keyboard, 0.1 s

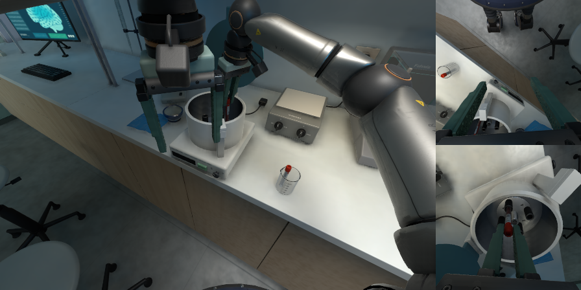R 30 299 499, -11 98 18, -84 0 -55, 15. L -48 207 223, 0 100 0, -97 0 -26, 80. Camera 514, 0 70 71, 100 0 0

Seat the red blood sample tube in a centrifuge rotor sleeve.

R> f8 x3
